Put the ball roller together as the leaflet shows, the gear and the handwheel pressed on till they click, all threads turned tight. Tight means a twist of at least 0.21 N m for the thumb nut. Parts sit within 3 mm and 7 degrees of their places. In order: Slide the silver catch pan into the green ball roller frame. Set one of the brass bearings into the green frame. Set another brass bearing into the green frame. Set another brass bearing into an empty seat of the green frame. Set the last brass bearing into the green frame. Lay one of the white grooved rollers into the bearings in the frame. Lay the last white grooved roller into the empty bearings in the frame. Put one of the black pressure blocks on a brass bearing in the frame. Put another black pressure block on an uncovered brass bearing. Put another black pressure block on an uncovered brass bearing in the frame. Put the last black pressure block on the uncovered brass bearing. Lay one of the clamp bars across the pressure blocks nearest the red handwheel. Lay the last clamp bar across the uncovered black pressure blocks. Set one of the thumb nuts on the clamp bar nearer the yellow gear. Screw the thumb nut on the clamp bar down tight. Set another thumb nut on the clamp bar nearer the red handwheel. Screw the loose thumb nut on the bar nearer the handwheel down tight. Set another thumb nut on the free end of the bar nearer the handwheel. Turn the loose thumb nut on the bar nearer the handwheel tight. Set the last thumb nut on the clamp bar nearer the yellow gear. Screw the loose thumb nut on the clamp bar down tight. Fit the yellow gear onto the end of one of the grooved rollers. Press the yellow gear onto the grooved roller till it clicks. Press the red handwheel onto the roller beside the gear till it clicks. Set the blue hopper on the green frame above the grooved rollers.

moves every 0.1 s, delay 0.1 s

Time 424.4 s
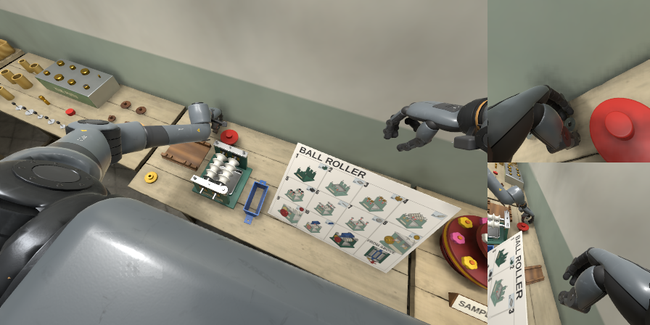C559 R594600325500600500469500595021t517528623i525566625m506565625r487540567e624577219 L470683401500600500483500401035t517479623i526428625m506428625r487460567e422589312 E522560

hold
Lt500496500i500505500m500505500
Lt500496500i500505500m500505500
Li500505500m500505500
Lt500501500i500501500m500501500
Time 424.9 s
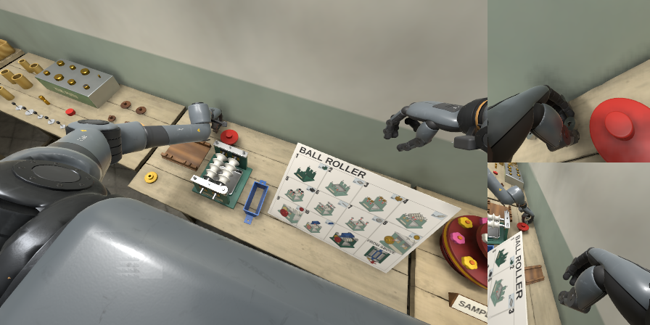C559 R594600325500600500469500595021t517528623i525566625m506565625r487540567e624577219 L470683401500600500483500401023t517474624i525435625m506435625r487460567e422589312 E522560

Lt500495499i500501499m500502499r500500499
Lt501489497i500503499m500503498r500500497
Lt501486496i500505498m500505497
Lt501488497r500500497
Li499507498m500507498r500500497
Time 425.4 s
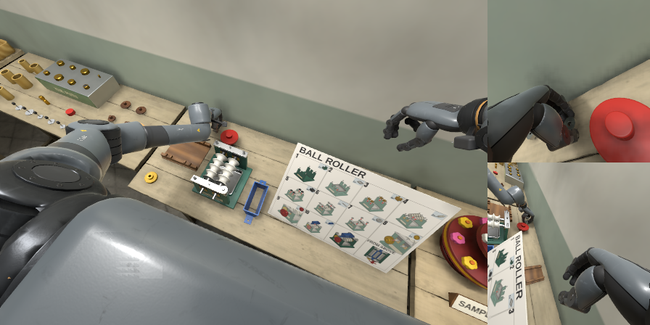C559 R594600325500600500469500595021t517528623i525566625m506565625r487540567e624577219 L470683401500600500483500401021t517472623i525435624m506435624r487460564e422589312 E522560

Lr500500497
Lt500489497r500500497
Lr500500497
L500498500
L500489498t501488497r500499497
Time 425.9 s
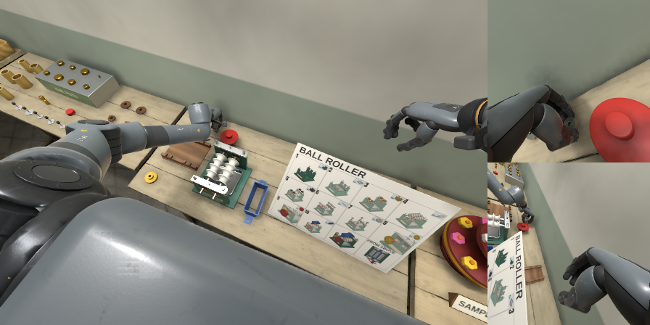C559 R594600325500600500469500595021t517528623i525566625m506565625r487540567e624577219 L470683401500600500483500401021t517472623i525435624m506435625r487460559e422589312 E522560

L500478495e485485503
L501468487500499500500
L503461479500498500500r500499499
L504457474500497500500
L504456471500497500500
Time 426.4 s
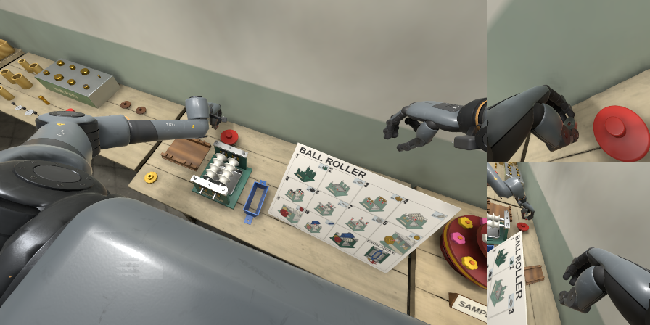C559 R594600325500600500469500595021t517528623i525566625m506565625r487540567e624577219 L471668394500600501485501401021t517472623i525435624m506435625r487458557e409579310 E522560

L505458469499497500500e476473492
L505461466499497500500e480474493
L506465463499498500500e482477491
L506472460499498500500e484480490
L506481459499498500500
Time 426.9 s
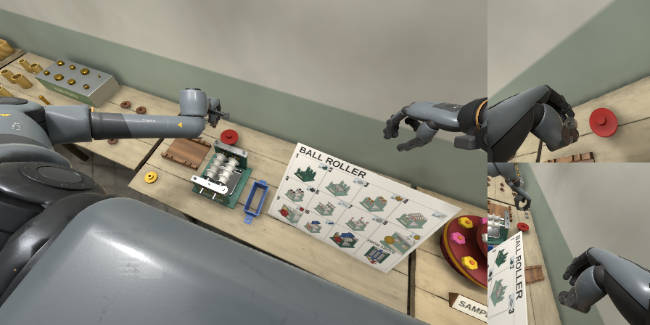C559 R594600325500600500469500595021t517528623i525566625m506565625r487540567e624577219 L474646376500600501490501400020t517472623i525435624m506435625r487458557e398566304 E522560

L506489461500498500500
L505496469500498500500
L503501479
L502506488
L501510494
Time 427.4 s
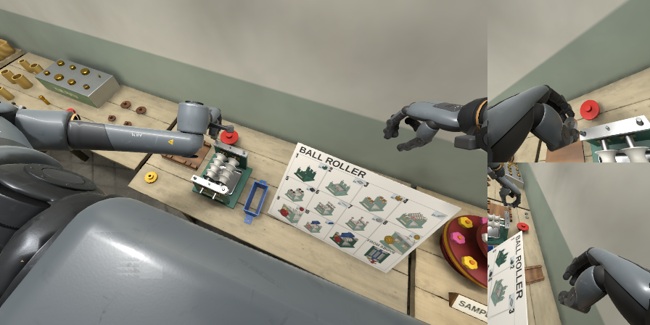C559 R594600325500600500469500595021t517528623i525566625m506565625r487540567e624577219 L476643359500600501493501400020t517472623i525435624m506435625r487458557e395565301 E522560

L501508498499500500500
hold
hold
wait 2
L500501500501500501500
L500503500502500503500
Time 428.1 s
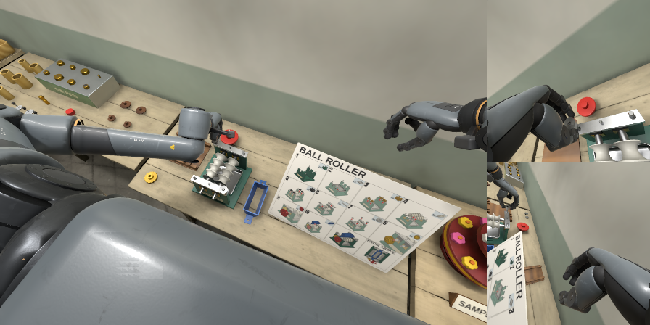C559 R594600325500600500469500595021t517528623i525566625m506565625r487540567e624577219 L477645359500600500493500400020t517472623i525435624m506435625r487458557e396567301 E522560

L500504500502500503500
L500503500
L500503500
L500504500
L499505500
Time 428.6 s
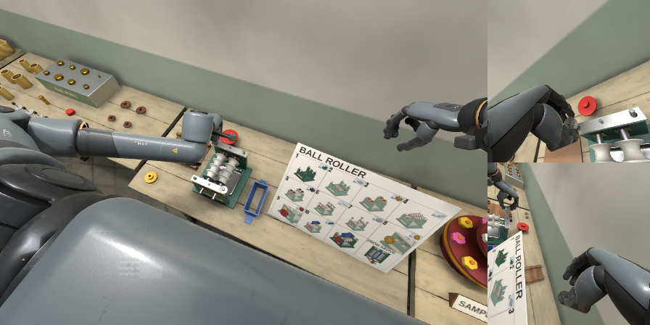C559 R594600325500600500469500595021t517528623i525566625m506565625r487540567e624577219 L477647359497600502493502400020t517472623i525435624m506435625r487458557e397569301 E522560

L500506500
L500506500
L500505500
L500505500
L500504500
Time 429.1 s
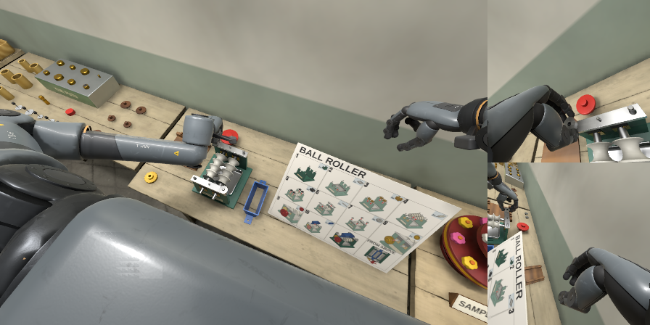C559 R594600325500600500469500595021t517528623i525566625m506565625r487540567e624577219 L476651359497600502493502400020t517472623i525436624m506435625r487458557e397571301 E522560

L500503500t502488497i500505499m500507497r500499500
L500500500
hold
hold
hold
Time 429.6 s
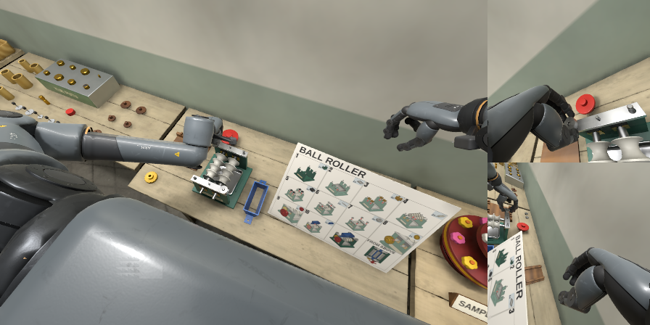C559 R594600325500600500469500595021t517528623i525566625m506565625r487540567e624577219 L477651359497600502493502400020t517472623i525436624m506435624r486457557e397571301 E522560

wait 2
Lt501493498i500503499m500504498
Lt500499500i500501500m500501500
Lt500501500i500499500m500499500
Lt500501500i500498500m500498500
Lt500502500i500498500m500498500
Lt500502500i500497500m500497500
Lt500503500
Lt500501500i500497500m500497500r500501502
Lt500501500r500502506
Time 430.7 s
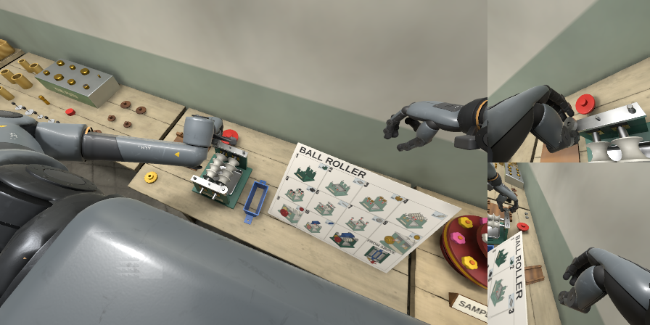C559 R594600325500600500469500595021t517528623i525566625m506565625r487540567e624577219 L477651359497600502493502400029t517476623i526431624m506431625r486457557e397571301 E522560

Lr500503507
L496499498i500499500r500502506
L485499492499500498500r500501504
L483499490498500496500r500500503
L497500494
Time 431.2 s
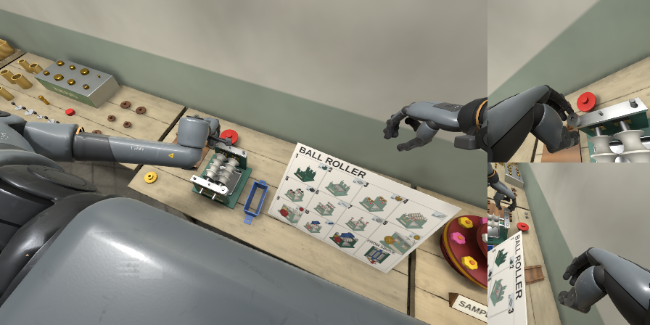C560 R594600325500600500469500595021t517528623i525566625m506565625r487540567e624577219 L472650356500600501493501400033t517476623i526424625m506429625r487460566e393567298 E522560

L512501498i499506499
L522501498i499508499
L524501495i499508499
L522500489i499507499
L514500493i500501500m500505499
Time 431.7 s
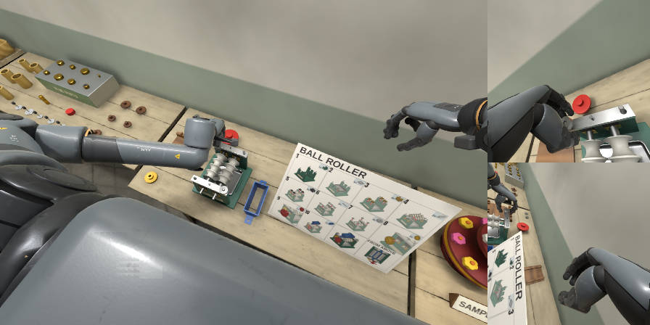C560 R594600325500600500469500595021t517528623i525566625m506565625r487540567e624577218 L481651355500600501494501400033t517477623i525432624m506423626r487460566e398574300 E522560

L501500514i500498500m500508498
L489500528m500507498
L483499519m500503499e495487501
L481500507m500499500e492485497
L479501509t496497500m500498501
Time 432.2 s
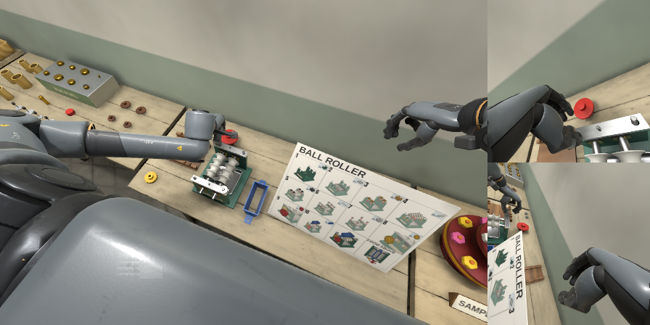C559 R594600325500600500469500595021t517528623i525566625m506565625r487540567e624577219 L477650362501600500493500400036t521483624i526430624m506431624r487460566e397570301 E522560

L480501505t495493500
L485501486t496488499
L496501474t499490499
L508500483t500498500
L518499495t501501500
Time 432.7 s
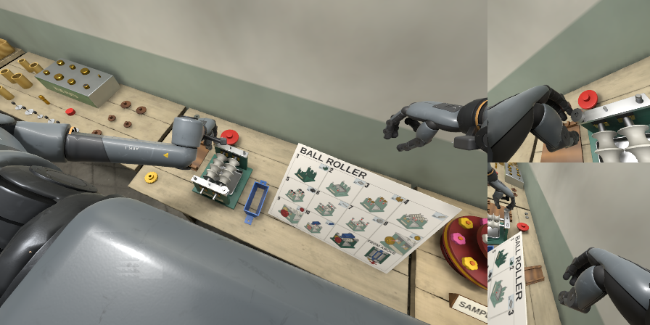C560 R594600325500600500469500595021t517528623i525566625m506565625r487540567e624577219 L472651356500600501494501400031t516475624i526426625m506429625r487460566e394568297 E522560

L525500497i500504500
R502500499 L525500495
R501500499 L522500489i500505500
L514500493i500501500m500506499
R499499499 L500500514i500499500m500507498e504496508
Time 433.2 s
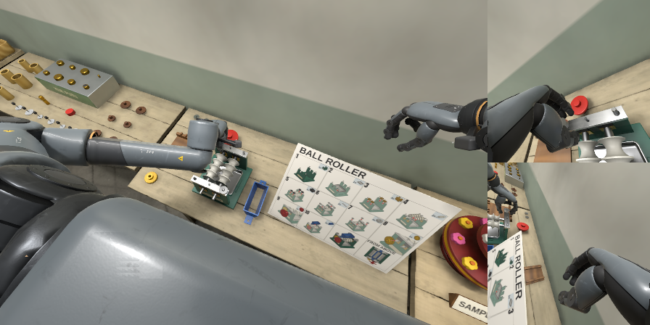C560 R594600325500600500469500595021t517528623i525566625m506565625r487540567e624577218 L482651355500600500493500400032t516476624i526431625m506426626r487460566e399575300 E522560

L488500528m500506498e501490507
R499500501 L482500520i500499500m500502499
L481500508m500499500
L479500509
L480501505t496492499
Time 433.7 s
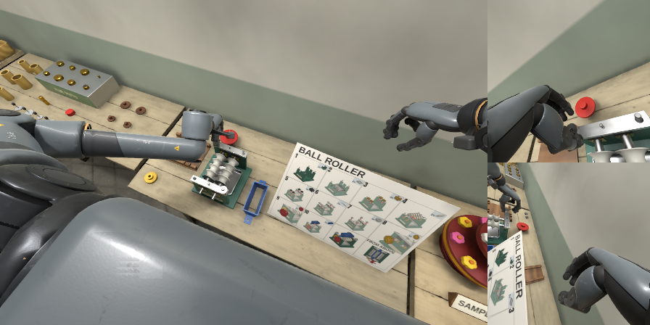C559 R593600325500600500469500595021t517528623i525566625m506565625r487540567e623577220 L474651363500600500494500400040t519486624i526429625m506430624r487460566e396570301 E522560

R498500502 L485501486t496488499
L495501474t499490499
R501500500 L509500483t500498500
L519499495t501501500
L524500497t501503500
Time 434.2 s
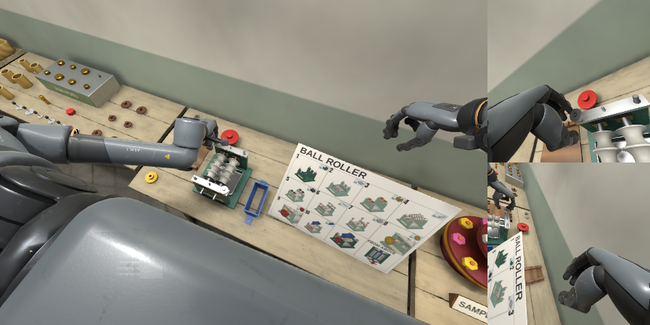C559 R594600325500600500469500595021t517528623i525566625m506565625r487540567e624577219 L475651357500600501494501400032t516475624i526424625m506430624r487460566e395570298 E522560

R502501499 L524501495t501502500i499506499e512514509
R501500499 L522500489i500505499m500502500
L514500493i500501500m500506499
R499499499 L500500514m500508499
L489500528
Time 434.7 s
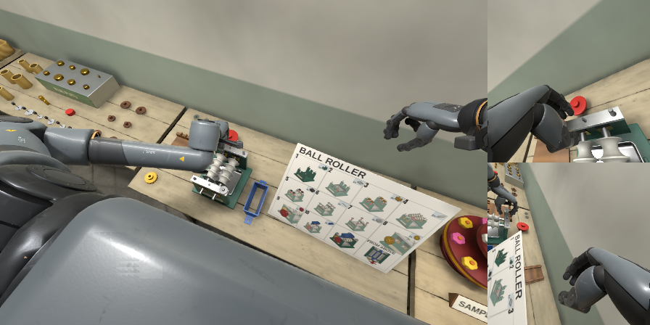C559 R594600325500600500469500595021t517528623i525566625m506565625r487540567e624577219 L481651360500600500494500400031t517477624i526430625m506430625r487460566e399575302 E522560

L483500520
L481501508m500499500
L479500508
L479500505t495493499
L484501486t496488499m500499500
